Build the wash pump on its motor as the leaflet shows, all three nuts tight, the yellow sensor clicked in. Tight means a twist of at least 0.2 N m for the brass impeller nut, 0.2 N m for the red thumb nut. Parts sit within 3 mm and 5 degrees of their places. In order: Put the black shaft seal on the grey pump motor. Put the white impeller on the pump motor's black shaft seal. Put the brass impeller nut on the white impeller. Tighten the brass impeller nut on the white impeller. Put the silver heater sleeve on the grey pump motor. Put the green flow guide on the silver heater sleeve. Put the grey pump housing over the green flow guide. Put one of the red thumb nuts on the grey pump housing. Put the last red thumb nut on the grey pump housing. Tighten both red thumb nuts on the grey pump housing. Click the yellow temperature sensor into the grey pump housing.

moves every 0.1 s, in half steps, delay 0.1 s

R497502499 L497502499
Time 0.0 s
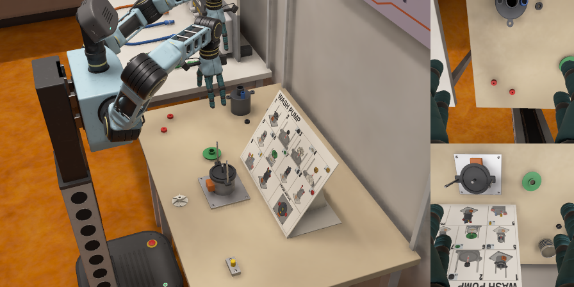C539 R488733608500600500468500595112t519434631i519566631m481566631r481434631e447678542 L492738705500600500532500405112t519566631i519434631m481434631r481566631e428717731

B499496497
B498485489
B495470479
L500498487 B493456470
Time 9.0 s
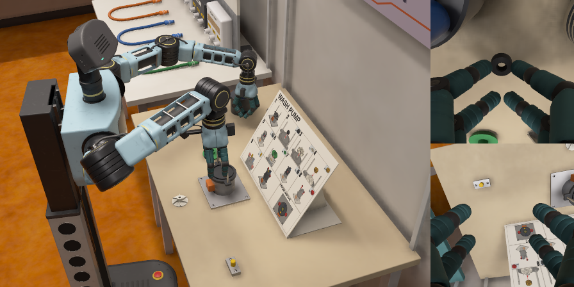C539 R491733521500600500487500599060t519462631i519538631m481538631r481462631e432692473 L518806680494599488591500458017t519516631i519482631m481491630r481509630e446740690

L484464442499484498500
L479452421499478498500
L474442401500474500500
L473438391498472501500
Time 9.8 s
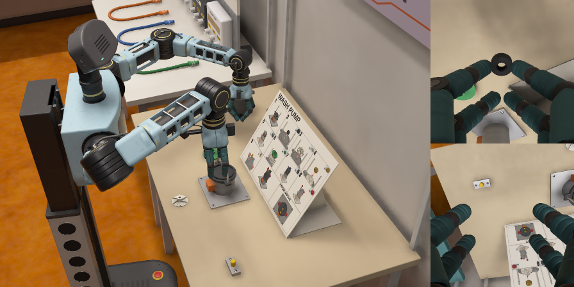C539 R491733521500600500487500599060t519462631i519538631m481538631r481462631e432692474 L512790653499599487598499482017t519516631i519482631m481491630r481509630e444734693

L469444380499470503500
L471446379498470501500
L470450377498470501500
L470454377498470501500
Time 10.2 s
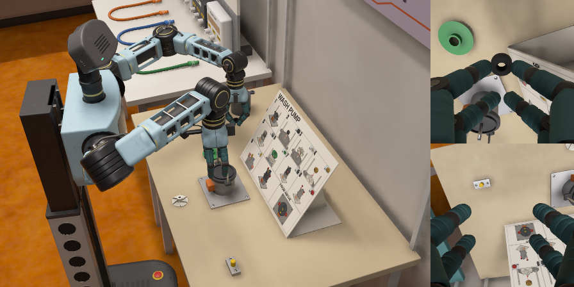C539 R491733521500600500487500599060t519462631i519538631m481538631r481462631e432692474 L507781633501599487600499500017t519516631i519482631m481491630r481509630e448728688

L470456375500470500500
L470460375500470500500
L469468373500470500500
L469476373498470501500
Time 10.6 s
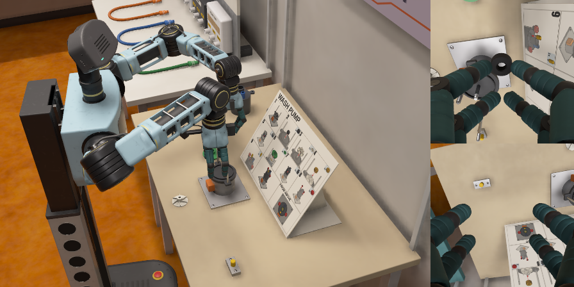C539 R491733521500600500487500599060t519462631i519538631m481538631r481462631e432692474 L503773611503599488598499518017t519516631i519482631m481491630r481509630e455724679

L468494378497470499500e535478418
L472514389497472499500e529486424
L479544421497478499500e523504443
L486564454498484501500e516520467
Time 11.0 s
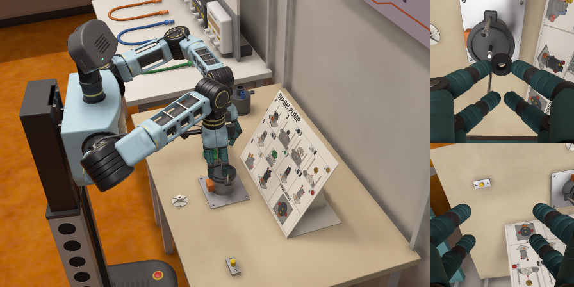C539 R491733521500600500487500599060t519462631i519538631m481538631r481462631e432692474 L498771590505599488594499535017t519516631i519482631m481491630r481509630e461720665

L494568483e509524489
L497558497
L498534501
hold
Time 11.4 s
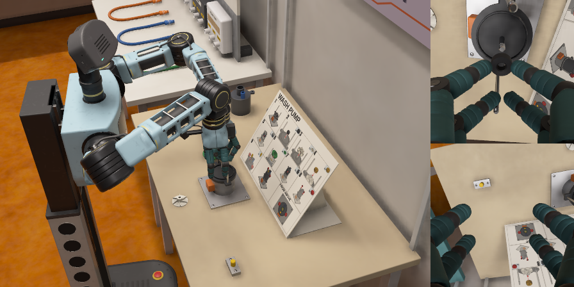C539 R491733521500600500487500599060t519462631i519538631m481538631r481462631e432692474 L497781584506599488591500542017t519516631i519482631m481491630r481509630e463723660

hold
L499502503
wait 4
L497500503
hold
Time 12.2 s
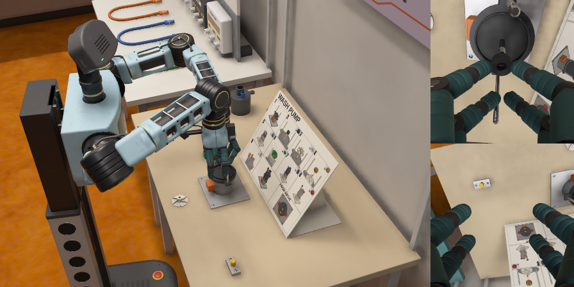C539 R491733521500600500487500599060t519462631i519538631m481538631r481462631e432692474 L497783584506599488591500542017t519516631i519482631m481491630r481509630e463724660

hold
hold
L499510503
L499520503
L499526503
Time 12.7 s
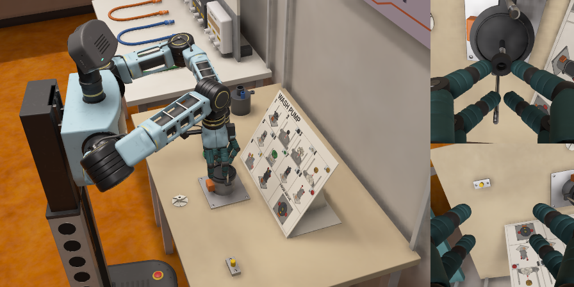C539 R491733521500600500487500599060t519462631i519538631m481538631r481462631e432692474 L497783584506599488591500542017t519516631i519482631m481491630r481509630e463724661

L498528501
L496530501
L498534501
L498536501
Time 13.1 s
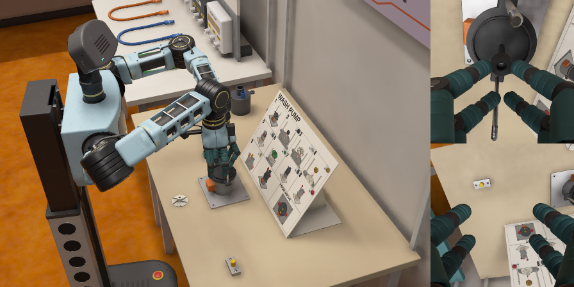C539 R491733521500600500487500599060t519462631i519538631m481538631r481462631e432692474 L497787584506599488591500542017t519516631i519482631m481491630r481509630e464726661

L498540501
L496540501
L499536503
L499524503
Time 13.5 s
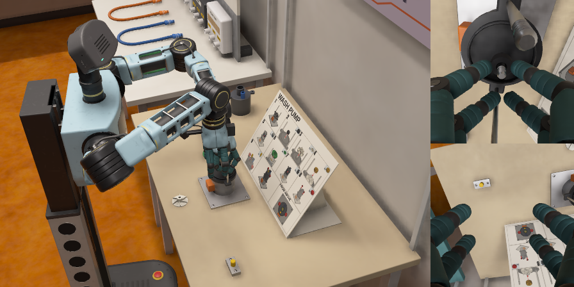C539 R491733521500600500487500599060t519462631i519538631m481538631r481462631e432692474 L497794584506599488591500542017t519516631i519483631m481491630r481509630e464729660

hold
hold
hold
Lt500498499i500503499
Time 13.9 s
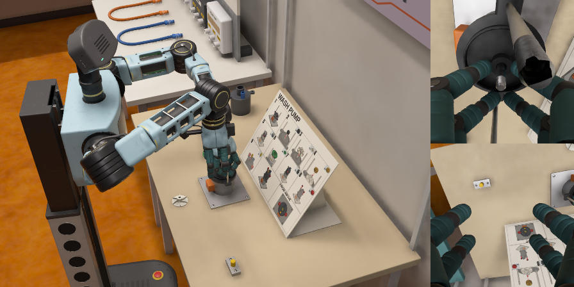C539 R491733521500600500487500599060t519462631i519538631m481538631r481462631e432692474 L497797584506599488591500542018t519516631i519482631m481491630r481509630e464730660

Lt500499500i500499500
Lt500502500i500498500m500498500r500502500
Lt500504500i500496500m500495500r500505500
Lt500507500i500493500m500490501r500510501
Lt500505500i500493500m500490501r500510501
Li500493500m500492501r500508501
Lm500493501
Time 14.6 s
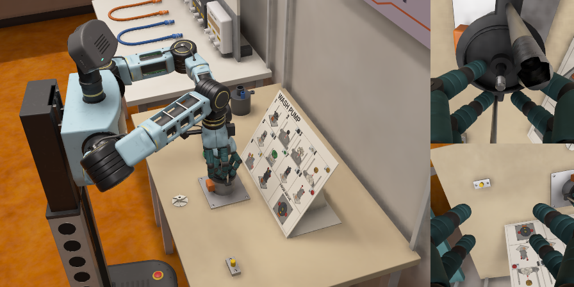C539 R491733521500600500487500599060t519462631i519538631m481538631r481462631e432692474 L497797584506599488591500542030t519523631i519476631m481482630r481519630e464730660

L498494501m500496501
L498476501
L498448501i500502500r500501500
L496418501i500504500
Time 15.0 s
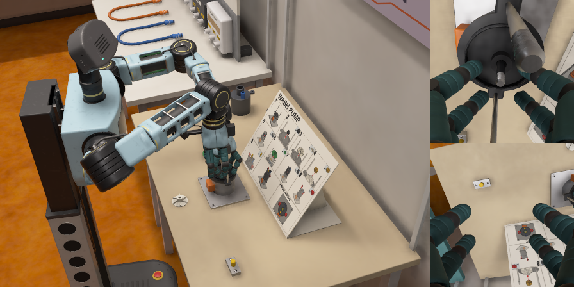C539 R491733521500600500487500599060t519462631i519538631m481538631r481462631e432692474 L497794584506599488591500542034t519523631i519473631m481477631r481522631e464730660

L491398516503500501500
L483392537504502501500
L472406567505504502500
L463430595505506502500i500501500
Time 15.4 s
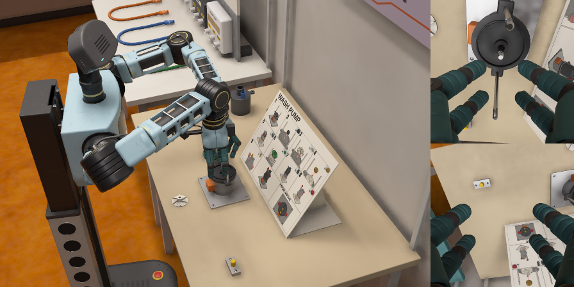C539 R491733521500600500487500599060t519462631i519538631m481538631r481462631e432692473 L495777588506599489591499541030t519523631i519477631m481477631r481522631e462723663

L455456615506506504500
L452476624508506504500
L451492627508506506500
L451502627508506504500
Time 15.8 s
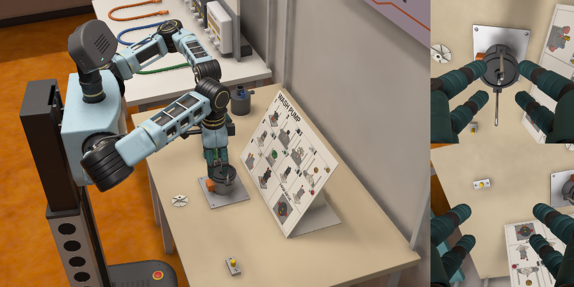C539 R491733521500600500487500599060t519462631i519538631m481538631r481462631e432692473 L488769607505600492592499538029t519523631i519477631m481477631r481522631e454719678

L451506627506506504500e414510589
L451508627508506504500
L451508627508506504500
L448510626508506506500
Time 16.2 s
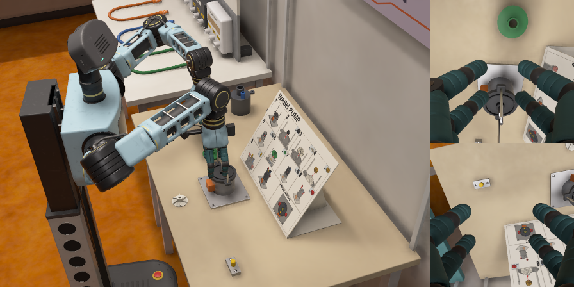C539 R491733521500600500487500599060t519462631i519538631m481538631r481462631e432692473 L480770628503600495594499535029t519523631i519477631m481477631r481522631e440721694

L449506623
L454502618508504504500
L461498600508504504500
L470498574
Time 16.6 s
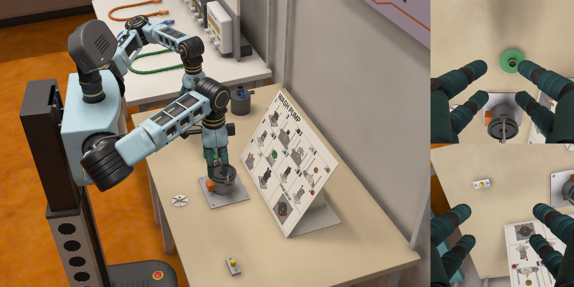C539 R491733521500600500487500599060t519462631i519538631m481538631r481462631e432692474 L472770649502600498595499532029t519523631i519477631m481477631r481522631e422726705

L480500547
hold
hold
hold
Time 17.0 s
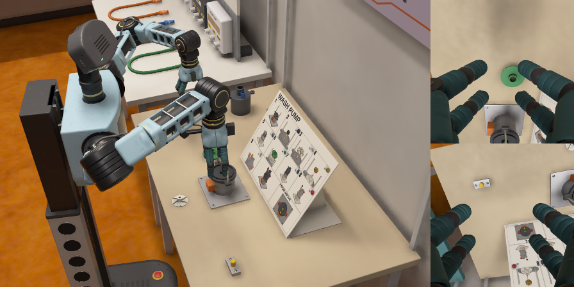C539 R491733521500600500487500599060t519462631i519538631m481538631r481462631e432692474 L469769657501600499595500531029t519523631i519477631m481477631r481522631e413728707

hold
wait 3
L497506499
hold
hold
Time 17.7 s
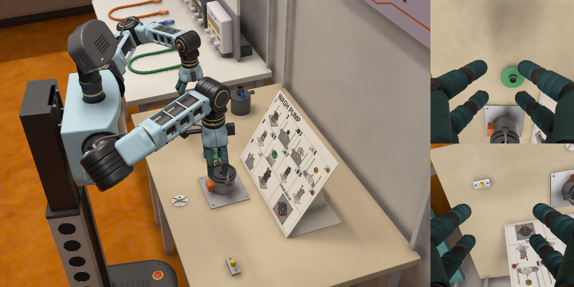C539 R491733521500600500487500599060t519462631i519538631m481538631r481462631e432692474 L469770657500600500595500531029t519523631i519477631m481477631r481522631e413728707

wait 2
R499506498502502499500
R501512496506506498500
R505520490513514495500e485516482
R508530487523520494500e478526472
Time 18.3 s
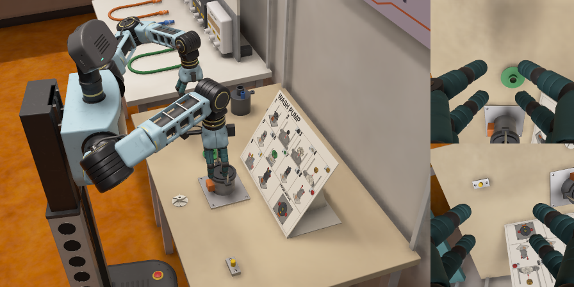C539 R491734521500600502489498599060t519462631i519538631m481538631r481462631e432692473 L469770657500600500595500531029t519523631i519477631m481477631r481522631e413728707

R511540483532528493500e471538464
R513550489540532493500e470554455
R517560500551538493500e470570451
R519568519559538494500e474584450
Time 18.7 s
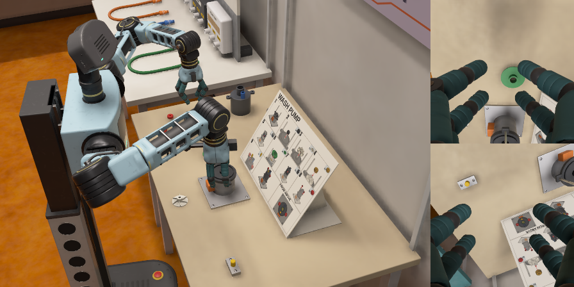C539 R494740519506598521505479598060t519462631i519538631m481538631r481462631e428698467 L469770657500600500595500531029t519523631i519477631m481477631r481522631e413728707

R519572544567538498500e481600451
R517568574575536504500
R513560610581530508500e510622467
R500548642582518512500e531628479
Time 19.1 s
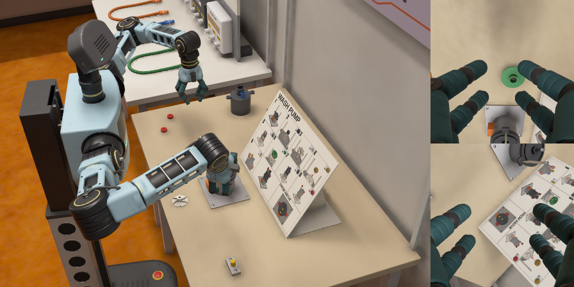C539 R498751528515582556525442578060t519462631i519538631m481538631r481462631e424714459 L469770657500600500595500531029t519523631i519477631m481477631r481522631e413728707

R480534670575498510500e553630494
R449524689560468496500e579622515
R409524696538430468500e602606537
R370532689513390432500e630582563
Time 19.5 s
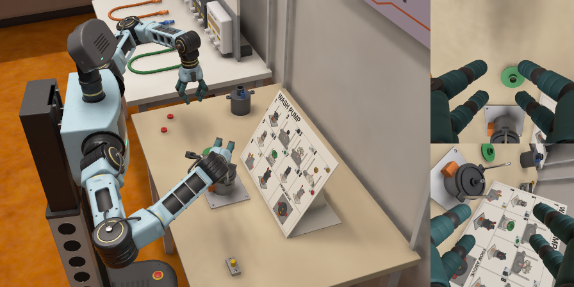C539 R493756557508552585525417549060t519462631i519538631m481538631r481462631e432737457 L469770657500600500595500531029t519523631i519477631m481477631r481522631e413728707

R344548662494360396500e644548586
R339566623482342375500e647512602
R352582579478332368500e637482609
R376592539475332373500e621454617
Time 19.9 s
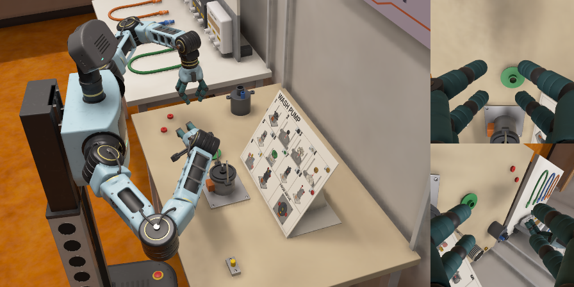C539 R467765584473561575439429535060t519462631i519538631m481538631r481462631e455748470 L469770657500600500595500531029t519523631i519477631m481477631r481522631e413728707

R407592507471338385500e601434620
R439586483467352399500e579422612
R468574469464368413500e559416602
R493562460463386428500e540422592
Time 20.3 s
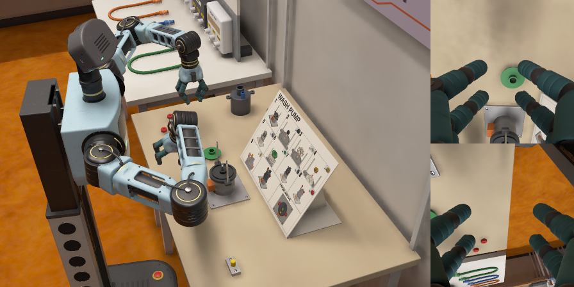C539 R452781585473591532409487461060t519462631i519538631m481538631r481462631e474739489 L469770657500600500595500531029t519523631i519477631m481477631r481522631e413728707

R507546459463408443500e527434578
R514532466469430458500e516448560
R510520475478454472500e509464539
R506510487488476485500e503476522
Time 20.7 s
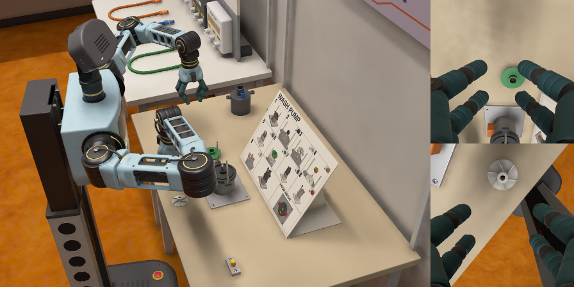C539 R453789578496600504441501419060t519462631i519538631m481538631r481462631e479727503 L469770657500600500595500531029t519523631i519477631m481477631r481522631e413728707

R502504493
hold
hold
hold
R497516499t500507500i500493500m500493500r500507500
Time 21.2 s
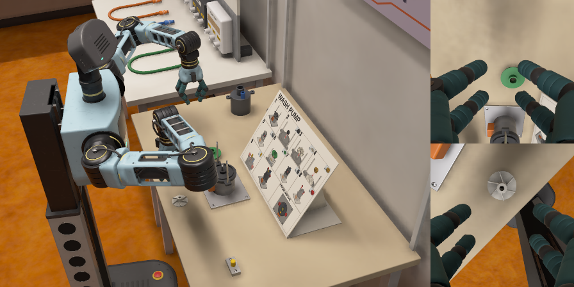C539 R454790577500600500447500415060t519462631i519538631m481538631r481462631e480725506 L469770657500600500595500531029t519523631i519477631m481477631r481522631e413728707

R497534499t500512500i500488500m500488500r500512500
R497558499t500512500i500488500m500488500r500512500
R497572499t500508500
R497568499t500504499i500494499m500494499r500506499
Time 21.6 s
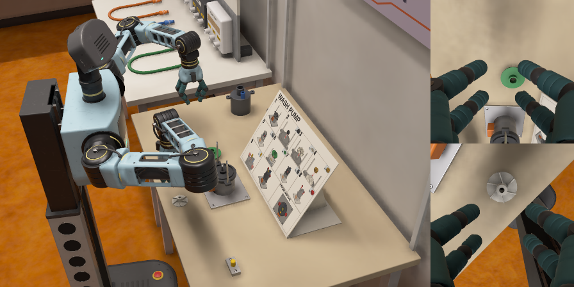C539 R454794577500600500446500416041t519472631i519529631m481529631r481471631e480727506 L469770657500600500595500531029t519523631i519477631m481477631r481522631e413728707

R497554499500500500500t500504500i500496500m500496500r500504500
R497532499i500496499m500496499r500504499
Rt500505499i500492498m500492498r500508498
Rt500501500i500498500m500498500r500502500
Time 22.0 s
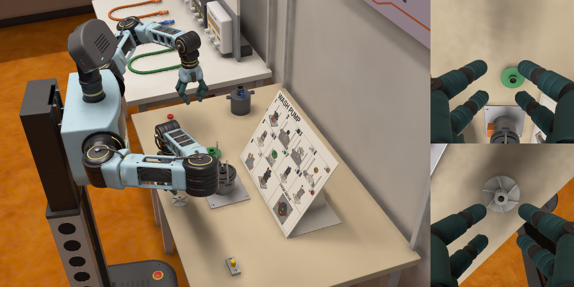C539 R454804577499600500446500416029t519478631i519523631m481523631r481477631e481732508 L469770657500600500595500531029t519523631i519477631m481477631r481522631e413728707

Rt500504499i500494499m500494499r500506499
Rt500499500i500502501m500502501r500498501
R500504500t500498501
R498518501t500498501
R497534503499502498500
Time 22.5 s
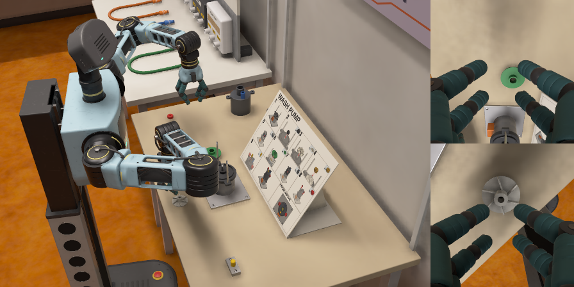C539 R454805577500600500446500416024t519479631i519520630m481520630r481480630e481732508 L469770657500600500595500531029t519523631i519477631m481477631r481522631e413728707

R494546502
R494550502
R496546501500502500500
R497540499
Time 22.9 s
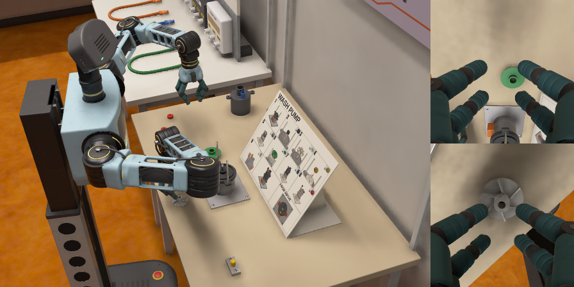C539 R454811577500600499446500416026t519479631i519521631m481521631r481479631e482736510 L469770657500600500595500531029t519523631i519477631m481477631r481522631e413728707

R497524499
hold
hold
hold
